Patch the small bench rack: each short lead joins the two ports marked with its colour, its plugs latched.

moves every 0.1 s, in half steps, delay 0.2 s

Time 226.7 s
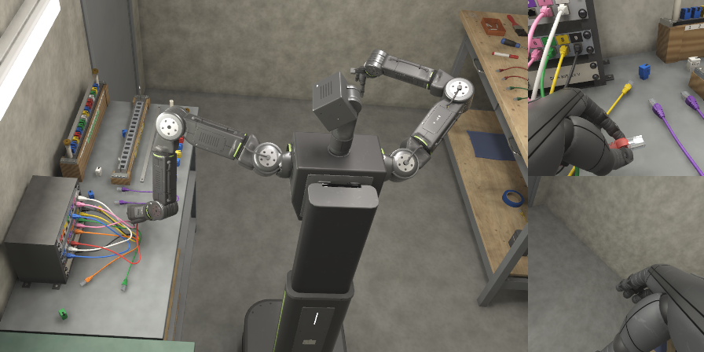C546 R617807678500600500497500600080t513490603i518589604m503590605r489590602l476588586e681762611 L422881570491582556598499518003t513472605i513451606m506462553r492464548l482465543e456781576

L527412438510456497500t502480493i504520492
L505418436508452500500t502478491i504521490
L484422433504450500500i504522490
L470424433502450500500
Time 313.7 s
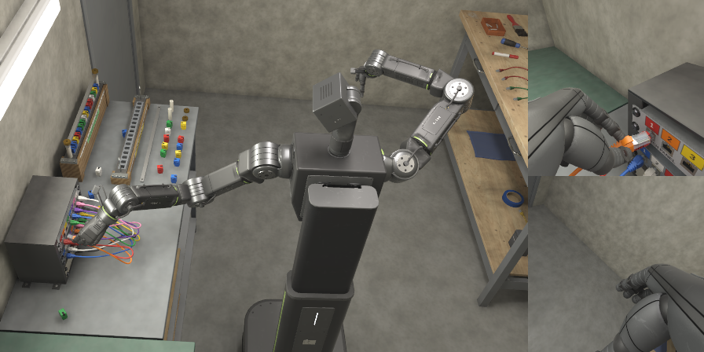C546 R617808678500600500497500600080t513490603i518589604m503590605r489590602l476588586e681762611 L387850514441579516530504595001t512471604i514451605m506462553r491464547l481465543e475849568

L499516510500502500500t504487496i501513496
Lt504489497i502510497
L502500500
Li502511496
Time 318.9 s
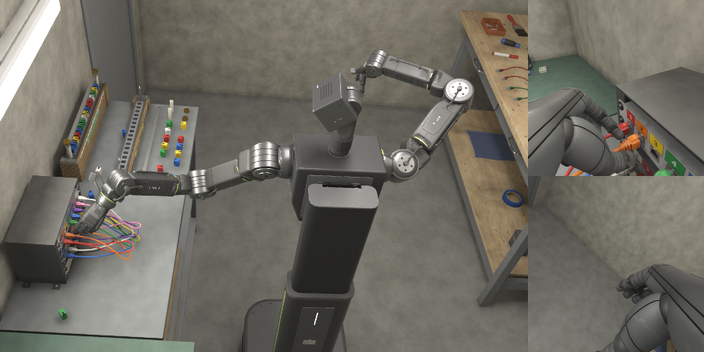C546 R617807678500600500497500600080t513490603i518589604m503590605r489590602l476588586e681762611 L384848523437578500515512598010t513476605i513445606m505463557r492466551l482466545e477848577

L521492623500536504500m500500502r500500502l500500501e550526535
L521496629502538504500r500500502l500500501
L521504631502540504500t500499500m500500502l500500501
L519520627502540504500r500500502l501501503
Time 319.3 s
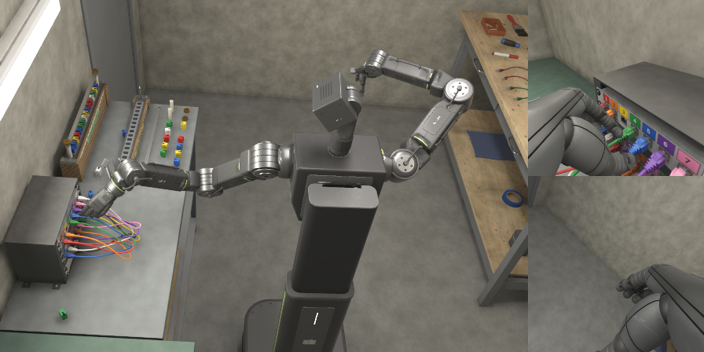C546 R617808678500600500497500600080t513490603i518589604m503590605r489590602l476588586e681762611 L387847542437577511532512594012t513478605i513444606m505462560r492467553l481466547e484852583

L516538621502538504500
L515566601502530504500m500501501
L512592577502524504500e562534497
L509612554502518502500e559534487
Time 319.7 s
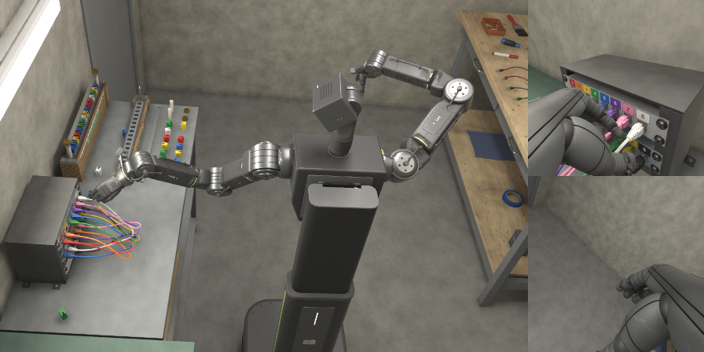C546 R617807678500600500497500600080t513490603i518589604m503590605r489590602l476588586e681762611 L390851562439576525550513585011t513477605i513444606m505462561r492467556l482467549e492855588

L508624538502512502500e551532481
L507622526500510502500
L507614522
L505596516500506500500
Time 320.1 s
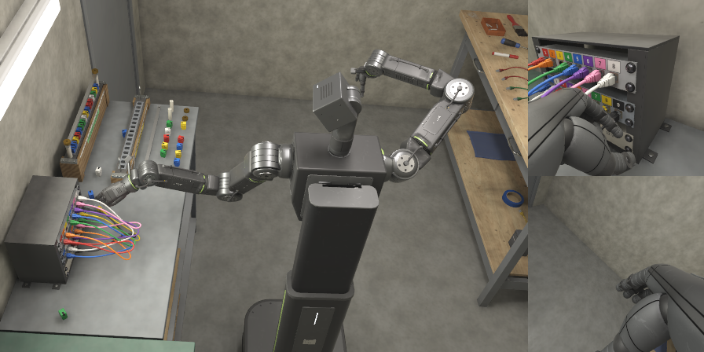C546 R617807678500600500497500600080t513490603i518589604m503590605r489590602l476588586e681762611 L391868572441575531558513580010t513477605i513444606m505463562r492467556l482467550e501860587

L505576514
L502550508
hold
L502510500
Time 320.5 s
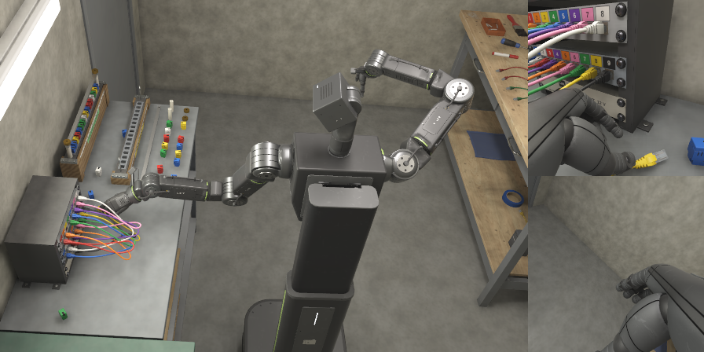C546 R617807678500600500497500600080t513490603i518589604m503590605r489590602l476588586e681762611 L392882575442574533560513579010t513477605i513444606m505463562r492467556l482467550e506863585

hold
hold
hold
L492504504
L485510511
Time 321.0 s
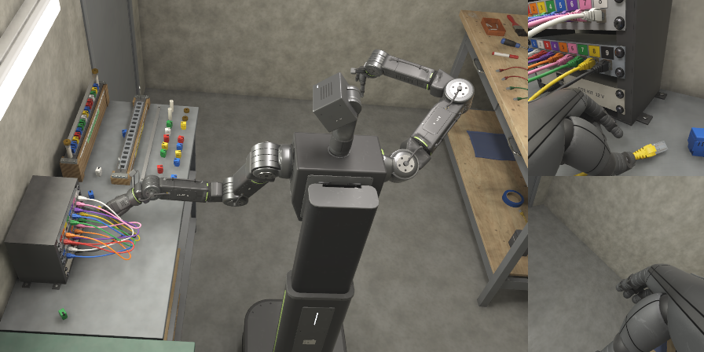C546 R617807678500600500497500600080t513490603i518589604m503590605r489590602l476588586e681762611 L392886575442575533561513578010t513477605i513444606m505463562r492467556l482467550e506864585

L477516517500498502500
L471520522
L471520520
L475520517
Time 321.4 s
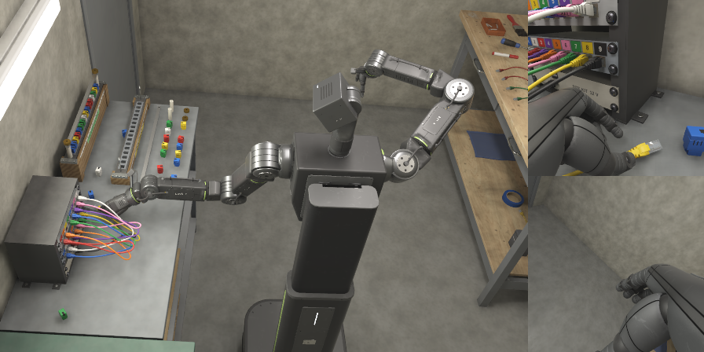C546 R617807678500600500497500600080t513490603i518589604m503590605r489590602l476588586e681762611 L389888577441574532560513579010t513477605i513444606m505463562r492467556l482467550e505863585

L483518511498498500500
L488516507
hold
L496504500500500500500
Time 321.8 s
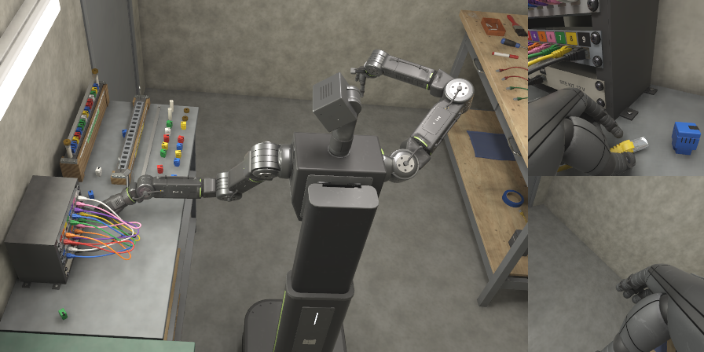C546 R617807678500600500497500600080t513490603i518589604m503590605r489590602l476588586e681762611 L385891580441574532560514579010t513477605i513444606m505463562r492467556l482467550e501860587

L500500500
Lt500497500i500505500
Lt500494500i500507500
Li500508500
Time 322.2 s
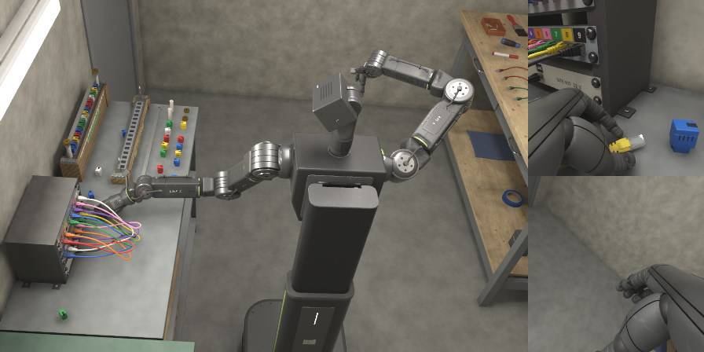C546 R617807678500600500497500600080t513490603i518589604m503590605r489590602l476588586e681762611 L384892580441574531559514579010t513476605i513444606m505463562r492467556l482467550e499859588

Lt500495500i501508500
Lt500496499i501507498r500499499
Lt500495498i501507497m500500498r500500498l500500499
L500500498502500500500m500500497r500500497l500500498
